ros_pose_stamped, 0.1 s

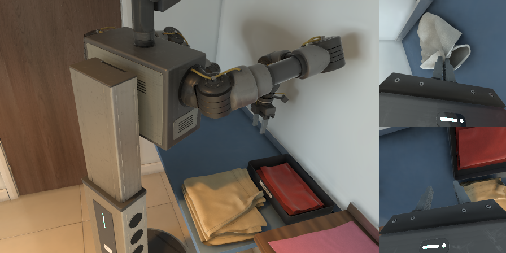R 469 -243 192, 0 0 -100, -51 -86 0, 50. L 662 127 86, 62 24 -74, -69 -27 -67, 4. Base. Camera -605 -683 924, 66 50 -56, 63 -78 5
right_pose: {position: {x: 0.4686, y: -0.2429, z: 0.1920}, orientation: {x: 0.964, y: -0.265, z: 0.000, w: 0.001}}
right_gripper: {position: 0.0501}
left_pose: {position: {x: 0.6621, y: 0.1273, z: 0.0863}, orientation: {x: -0.770, y: 0.527, z: -0.202, w: 0.297}}
left_gripper: {position: 0.0040}
base: {forward: 0.0000, left: 0.0000, turn_left: 0.000}

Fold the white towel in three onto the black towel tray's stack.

right_pose: {position: {x: 0.4672, y: -0.2457, z: 0.1918}, orientation: {x: 0.964, y: -0.267, z: 0.000, w: 0.001}}
left_pose: {position: {x: 0.6633, y: 0.1191, z: 0.0862}, orientation: {x: -0.767, y: 0.531, z: -0.204, w: 0.296}}
left_gripper: {position: 0.0018}
base: {forward: 0.0000, left: 0.0000, turn_left: 0.007}
